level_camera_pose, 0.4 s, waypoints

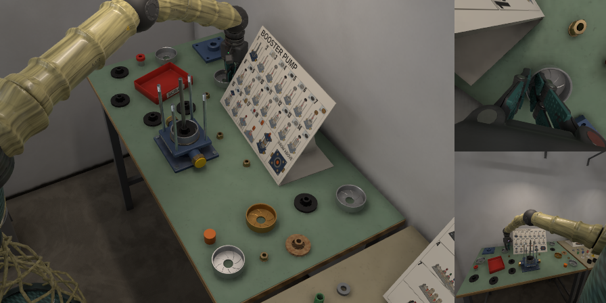R 27 1078 1425, 0 100 -1, -85 0 52, 11. Base. Camera 1112, 0 71 70, 100 0 0
R507769606500600499415500552011 B500500500

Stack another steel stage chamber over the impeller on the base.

R498736589493600501404493526000
